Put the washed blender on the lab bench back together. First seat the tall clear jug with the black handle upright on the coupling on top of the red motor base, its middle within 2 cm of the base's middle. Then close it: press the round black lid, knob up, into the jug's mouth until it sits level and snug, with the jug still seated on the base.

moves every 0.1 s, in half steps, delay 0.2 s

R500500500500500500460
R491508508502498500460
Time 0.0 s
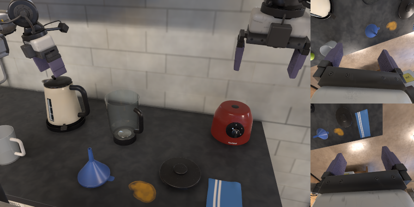C529 R559543365500599512596503472094e580523284 L423569424520598508574490433094e349551378

R477520520504496499460
R462536537508492499500
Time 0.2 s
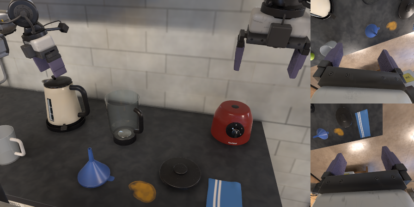C529 R559543365500599513596504472094e580523284 L423569424520598508574490433094e349551378

R448548550511488496460
R439558557513486496464
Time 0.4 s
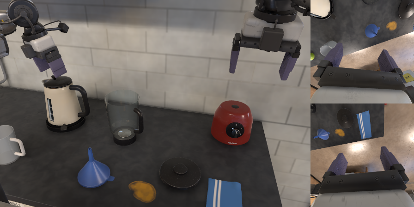C529 R556546368500599514596504474084e580523286 L423569424520598508574490433094e349551378

R432562563516486497500e484500546
R430562565516486497500
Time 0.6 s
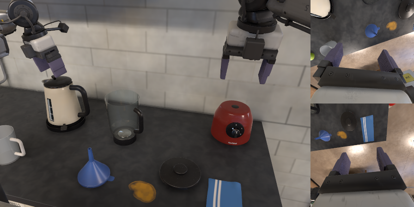C529 R550552373501598519598503479066e579523289 L423569424520598508574490433094e349551378

R430562565516484497500
R430564565516484497500
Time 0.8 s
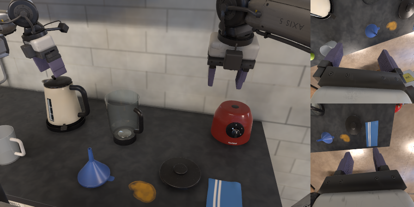C529 R543558380501597524599503484048e578523294 L423569424520598508574490433094e349551378

R432562565516486497500
R430562565518486497500e468506562
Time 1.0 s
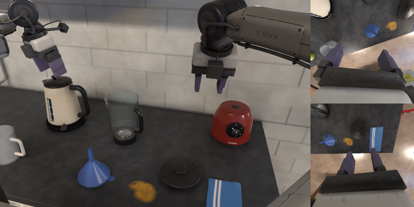C529 R536565387501596529599502490044e575524300 L423569424520598508574490433094e350551378

R430562565518484497500e464508563
R430562565515484495500e461512566
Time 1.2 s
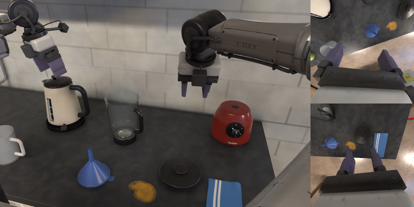C529 R528572394500594535600501495044e572525307 L423569424520598508574490433094e350551378

R432562565515486495500e457518568
R430562565516486497500e455522567
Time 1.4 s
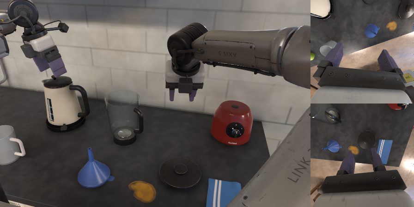C529 R521578401499592540600500501044e568526314 L423569424520598508574490433094e349551378

R430564565516486497500e453526567
R432562563516486497500e449528566
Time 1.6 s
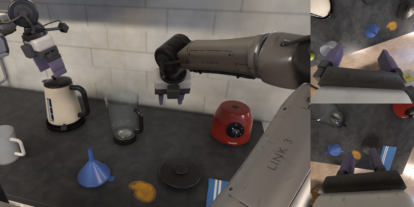C529 R513585408499589545600498506044e564527321 L423569424520598508574490433094e349551378

R434560562516486497500
R443552555514486498500
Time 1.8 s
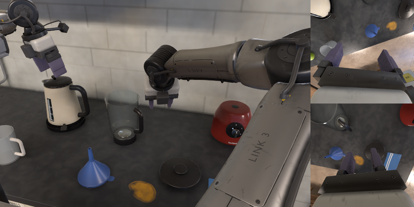C529 R506592415497587549599497511044e559530329 L423569424520598508574490433094e349551378

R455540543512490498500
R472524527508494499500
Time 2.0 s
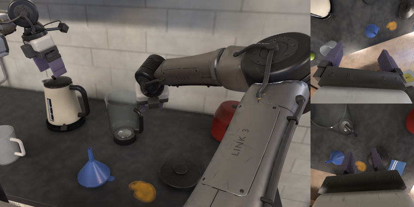C529 R499598421495584554599495516044e553533335 L423569424520598508574490433094e349551378

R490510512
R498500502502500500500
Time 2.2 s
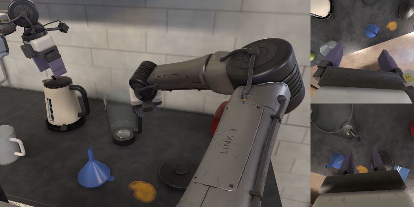C529 R495602425494582556598494520044e549537340 L423569424520598508574490433094e349551378

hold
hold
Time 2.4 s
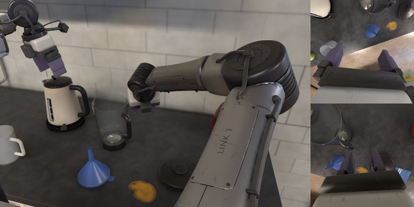C529 R494603426494582557598494520044e548538341 L423569424520598508574490433094e349551378

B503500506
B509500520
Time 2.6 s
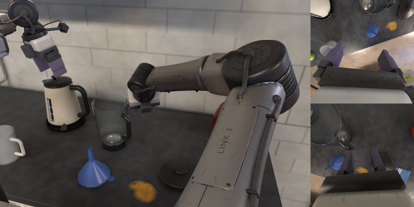C529 R494603425494582557598493520044e548538341 L423569424520598508574490433094e349551378

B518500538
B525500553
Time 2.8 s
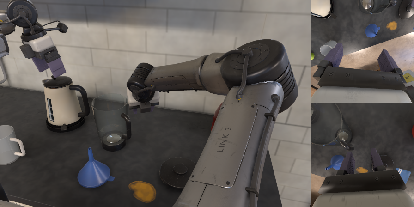C529 R492603426493582557598493521044e547538342 L422569424520598508575490434094e349551378

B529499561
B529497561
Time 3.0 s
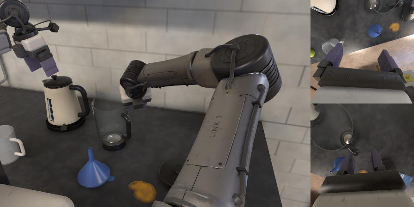C529 R483603433490582556596493527044e545538350 L413569427520598509579490439094e344551376

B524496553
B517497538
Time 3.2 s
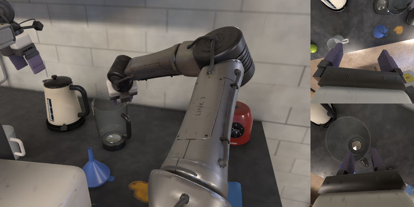C529 R470602443484582555593493536044e539538365 L400569430519598511584490447094e337551373

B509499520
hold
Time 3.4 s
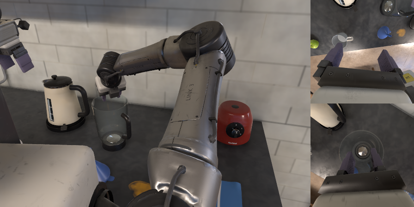C529 R459602449481582554590493543044e533538378 L391569431518598513588490453094e331551369

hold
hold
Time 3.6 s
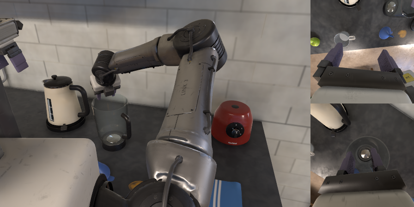C529 R455602451479582554589493545044e530538384 L388569431518598513589490455094e329551367

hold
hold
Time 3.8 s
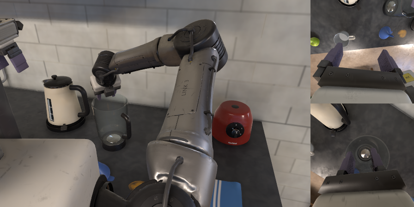C529 R456603450479582554589493545044e530538383 L389569431518598513589490455094e329551367

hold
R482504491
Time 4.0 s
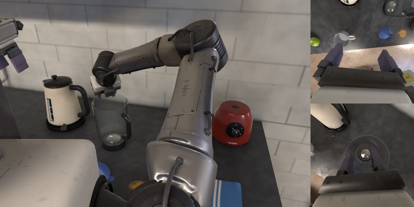C529 R456602450479582554589493545044e530538383 L388569431518598513589490455094e329551367

R463508484
R448510479
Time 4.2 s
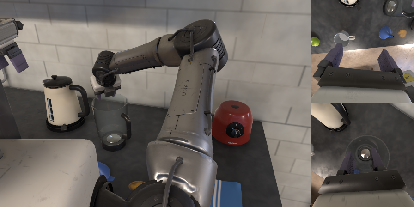C529 R456603450479582554589493545044e530538383 L388569431518598513589490455094e329551367

R448514479
R463520484
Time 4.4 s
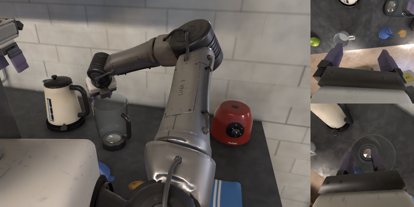C529 R451604448479582554589493545044e528538384 L388569431518598513589490455094e329551367

R481526493
R493528497
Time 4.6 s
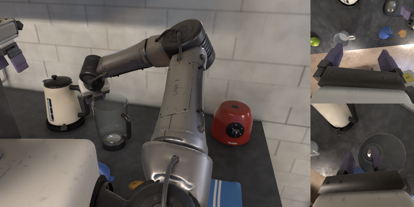C529 R446605446479582554589493545044e523538385 L388569431518598513589490455094e329551367

R500530500
R500532500e493510505
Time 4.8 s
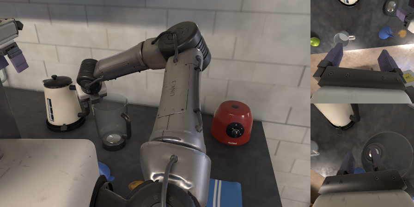C529 R444608446479582554589493545044e521539386 L388569431518598513589490455094e329551367

R500530500500500500460
R500528500502500500460
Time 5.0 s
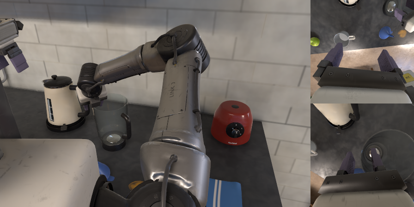C529 R444612446479582553589493545044e520541387 L388569431518598513589490455094e329551367

R500528500500500500460
R500518500500500500460
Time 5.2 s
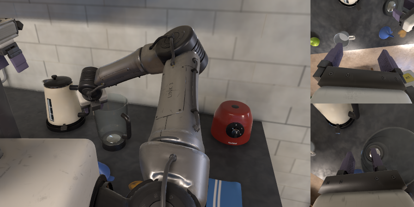C529 R444615446479582554589493545044e520542387 L388569431518598513589490455094e329551367

R500506500500500500467
hold
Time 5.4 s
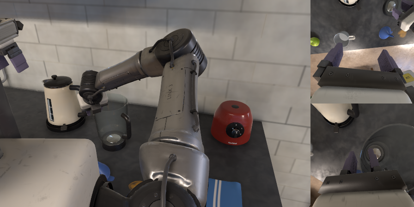C529 R444618445479582554589493545028e520544388 L388569431518598513589490455094e329551367

hold
hold
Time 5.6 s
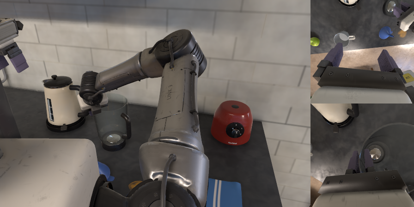C529 R444618446479582554589493545012e520544388 L388569431518598513589490455094e329551367

hold
hold
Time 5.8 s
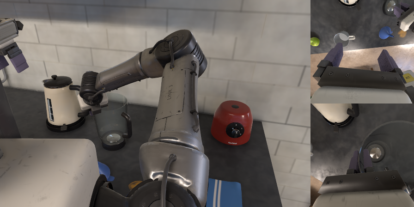C529 R444618445479582554589494545011e520544388 L388569431518598513589490455094e329551367

R511484502502502500500
R523466506
R538442509502504498500
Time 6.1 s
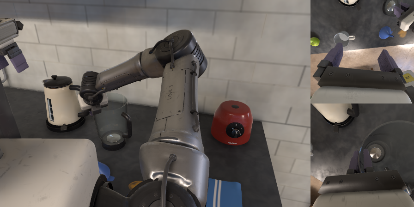C529 R444618445479582554589494545011e520544388 L388569431518598513589490455094e329551367

R551426511501506496500
R561418512501508496500e541452470
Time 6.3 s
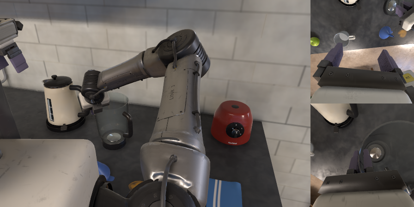C529 R446615446478582554590495544011e522543387 L388569431518598513589490455094e329551367

R571416514503508495500e547452465
R584424518503510495500e553464466
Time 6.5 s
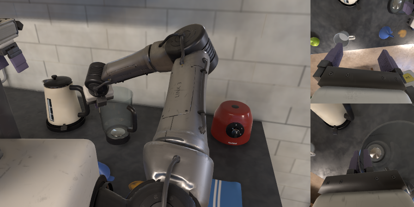C529 R451608447480582554591495542011e527539385 L388569431518598513589490455094e329551367

R593434520502512498500e557474466
R599448521502514498500e559484467
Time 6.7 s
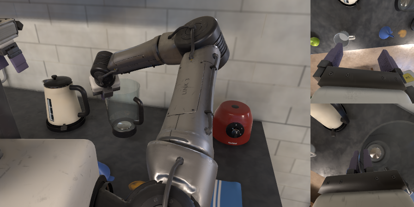C529 R459600448482582555592494539011e532535381 L388569431518598513589490455094e329551367

R603456520502514498500e557490468
R607462520502514498500e555494468
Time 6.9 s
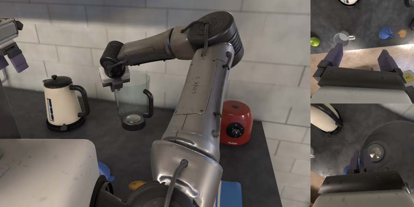C529 R468593450485582555594494534011e539532378 L388569431518598513589490455094e329551367

R607462522501514496500e551496469
R607464522501514496500e545498470
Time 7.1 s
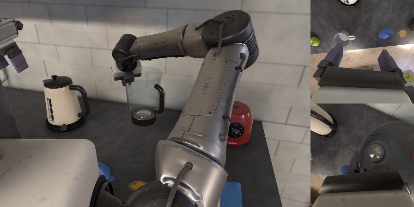C529 R479589452488582556595494530011e545531374 L388569431518598513589490455094e329551367

R605464522502514498500e543500470
R605464520502514498500e540502473
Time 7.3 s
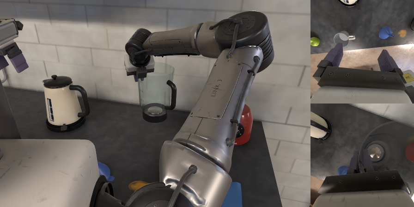C529 R491585454491582557597494524011e551531371 L388569431518598513589490455094e329551367

R607464520501514496500e534502476
R607466520499514496500e530504476
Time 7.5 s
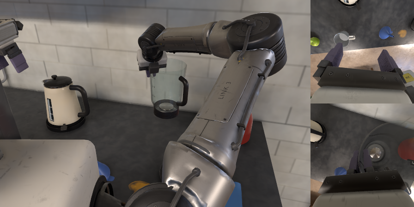C529 R502582457493582557598494519011e556532368 L388569431518598513589490455094e329551367

R607470520499514496500e527506481
R599474519502512498500e524506484
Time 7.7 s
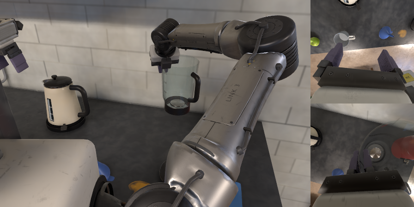C529 R513578459497582558599494514011e561532365 L388569431518598513589490455094e329551367

R589478519502512498500
R573484513500510498500
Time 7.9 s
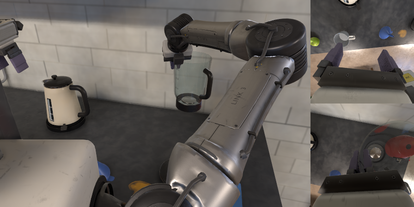C529 R525575461500582557599494509011e564533363 L388569431518598513589490455094e329551367

R555488511499508496500
R529492505
